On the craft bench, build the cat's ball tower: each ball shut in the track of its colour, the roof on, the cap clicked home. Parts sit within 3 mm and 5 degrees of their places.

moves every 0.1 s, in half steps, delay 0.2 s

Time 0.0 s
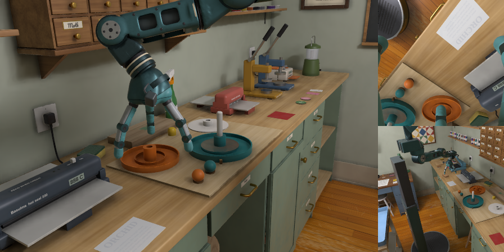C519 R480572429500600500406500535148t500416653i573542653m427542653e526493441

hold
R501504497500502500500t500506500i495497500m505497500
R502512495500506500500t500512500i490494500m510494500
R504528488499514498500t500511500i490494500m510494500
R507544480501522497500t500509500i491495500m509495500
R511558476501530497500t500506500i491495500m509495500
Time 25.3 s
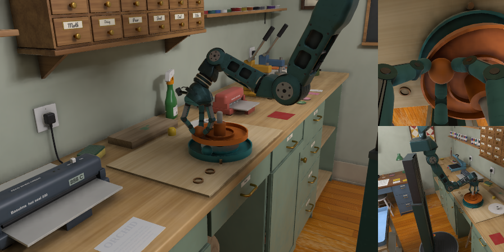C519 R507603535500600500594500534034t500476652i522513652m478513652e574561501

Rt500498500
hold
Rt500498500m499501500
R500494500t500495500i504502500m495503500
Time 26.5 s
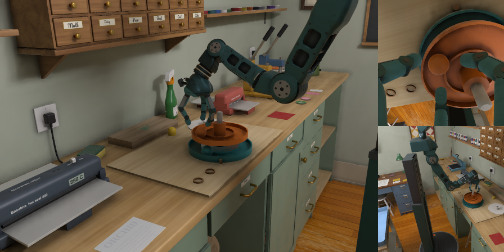C519 R507595538500600500598500520061t500461652i533519652m467519652e573560503

R508498560500536500500
R507498569502536499500
R510498580502536499500
R512500590500534500500
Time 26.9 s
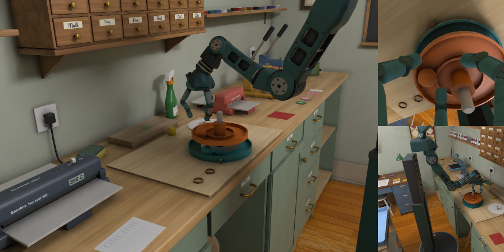C519 R509593552500600500599500490061t500461652i533519652m466519652e572558509

R514500600500528500500
R514500605502522499500
R512498606503518501500
R514500605503518501500
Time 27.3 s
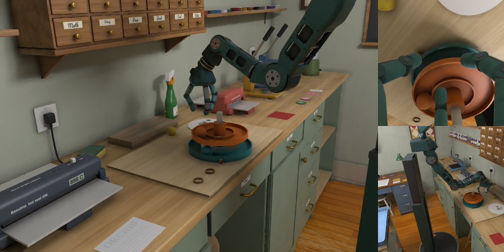C519 R511593569500600499595499469061t500461652i533519652m466519652e570554516

R513500603502520499500
R512498597500520500500
R510498585501520502500
R510500565503518501500
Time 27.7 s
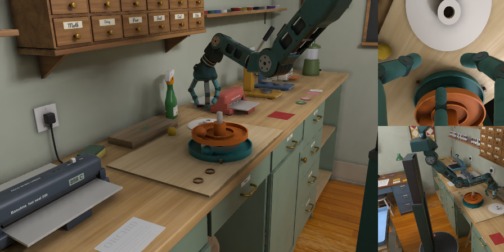C519 R514593593501600499589499454061t500461652i533519652m466519652e566541533

R506500541502512499500
R503498523502508499500
R499500509
hold
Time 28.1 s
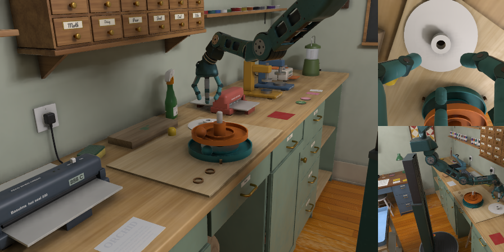C519 R516593606500600499583499445061t500461652i533519652m466519652e565533540

R500500500
hold
R500502500
R500514500e500514500
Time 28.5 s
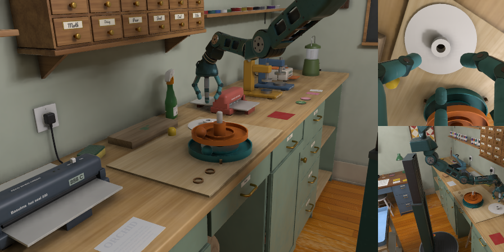C519 R516593607500600500583500444061t500461652i533519652m466519652e565533540

R499530498e500532500
R499546498e500542500
R498554501e500542500
R498550501e501542502
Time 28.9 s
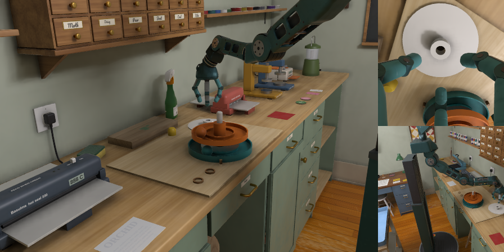C519 R516598606500600500583500444061t500461652i533519652m466519652e565536540

R500544500e500544500
R500540500e500542500
R502536499e502542499
R500522500e502536499
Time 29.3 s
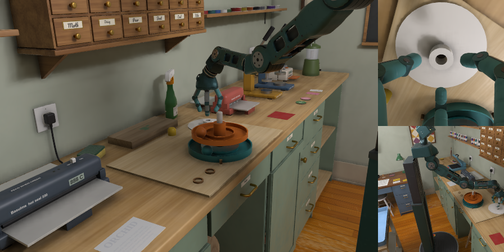C519 R516608607500600500583500444061t500461652i533519652m466519652e565545540

hold
R500498500
hold
hold
